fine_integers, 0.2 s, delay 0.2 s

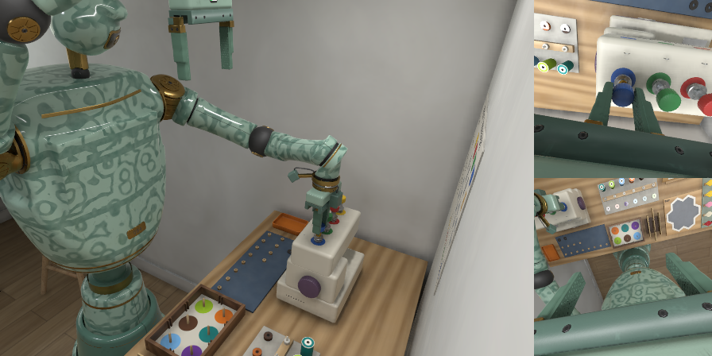R 382 11 712, 6 0 -100, 0 -100 0, 110. L 542 268 281, 1 -1 -100, 9 100 0, 27. Base. Camera 801 -520 847, -42 78 -46, 87 50 4
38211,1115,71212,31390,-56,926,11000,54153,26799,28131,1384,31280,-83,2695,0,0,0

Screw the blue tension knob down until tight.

38152,1093,71231,31393,-56,934,11000,54122,26768,28162,1761,31235,-198,3649,-3,1,1
